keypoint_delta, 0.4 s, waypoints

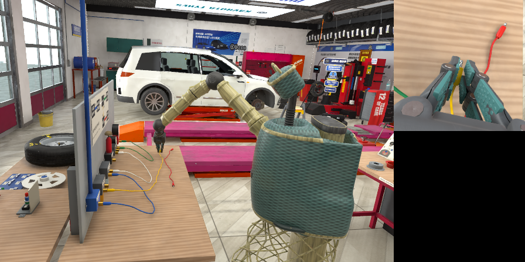R -229 671 1950, -1 88 48, 100 0 1, 12. Base. Camera 725, 2 26 97, 100 -6 0

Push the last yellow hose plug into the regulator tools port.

R495449452466499480439499497 B500500500
